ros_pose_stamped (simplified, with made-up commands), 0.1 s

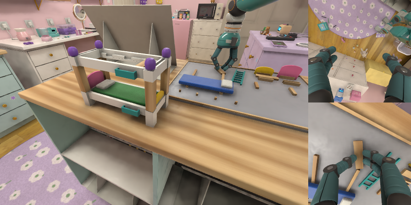R 373 -722 830, 1 -1 -100, -69 -72 0, 13, tips 0 -15 146, 12 15 147, -12 15 146. L 300 389 1097, 0 0 -100, -76 -65 0, 112, tips 0 66 145, 12 -64 147, -12 -64 147. Base. Head -46 35. Camera 170 -63 1056, 57 -59 -57, -72 -70 0
right_pose: {position: {x: 0.3734, y: -0.7220, z: 0.8303}, orientation: {x: 0.928, y: -0.374, z: 0.005, w: 0.004}}
right_gripper: {position: 0.0132}
right_thumb: {thumb_x: 0.0000, thumb_y: -0.0155, thumb_z: 0.1456}
right_index: {index_x: 0.0115, index_y: 0.0148, index_z: 0.1467}
right_middle: {middle_x: -0.0115, middle_y: 0.0149, middle_z: 0.1464}
left_pose: {position: {x: 0.3003, y: 0.3893, z: 1.0971}, orientation: {x: 0.907, y: -0.420, z: 0.000, w: 0.000}}
left_gripper: {position: 0.1125}
left_thumb: {thumb_x: 0.0000, thumb_y: 0.0656, thumb_z: 0.1453}
left_index: {index_x: 0.0115, index_y: -0.0639, index_z: 0.1468}
left_middle: {middle_x: -0.0115, middle_y: -0.0640, middle_z: 0.1468}
base: {forward: 0.0000, left: 0.0000, turn_left: 0.000}
head: {pan: -0.797, tilt: 0.612}

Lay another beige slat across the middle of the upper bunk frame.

right_pose: {position: {x: 0.3737, y: -0.7221, z: 0.8304}, orientation: {x: 0.928, y: -0.373, z: 0.005, w: 0.003}}
right_gripper: {position: 0.0075}
right_thumb: {thumb_x: 0.0000, thumb_y: -0.0115, thumb_z: 0.1456}
right_index: {index_x: 0.0115, index_y: 0.0098, index_z: 0.1467}
right_middle: {middle_x: -0.0115, middle_y: 0.0109, middle_z: 0.1464}
left_pose: {position: {x: 0.3004, y: 0.3892, z: 1.0970}, orientation: {x: 0.907, y: -0.420, z: 0.000, w: 0.000}}
left_gripper: {position: 0.1127}
left_index: {index_x: 0.0115, index_y: -0.0647, index_z: 0.1467}
left_middle: {middle_x: -0.0115, middle_y: -0.0648, middle_z: 0.1466}
base: {forward: 0.0001, left: 0.0000, turn_left: 0.000}
